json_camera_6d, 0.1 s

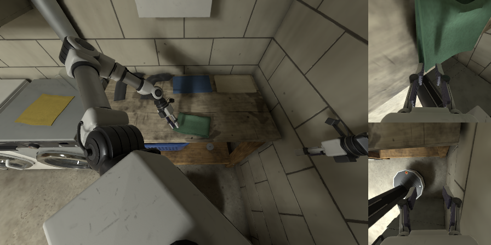R 504 126 525, -19 37 91, 98 6 18, 60. L -54 16 759, 45 77 46, 80 -11 -59, 26. Camera 1550, 0 -54 -84
{"right": {"position": [0.504, 0.126, 0.525], "rotation": [-0.009, -0.928, 0.373, 0.983, 0.061, 0.176], "gripper": 0.060}, "left": {"position": [-0.054, 0.016, 0.759], "rotation": [0.400, -0.633, 0.663, 0.801, -0.111, -0.589], "gripper": 0.026}}

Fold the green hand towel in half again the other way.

{"right": {"position": [0.504, 0.126, 0.526], "rotation": [-0.009, -0.928, 0.372, 0.983, 0.061, 0.176], "gripper": 0.060}, "left": {"position": [-0.055, 0.015, 0.756], "rotation": [0.400, -0.633, 0.663, 0.800, -0.112, -0.589], "gripper": 0.036}}
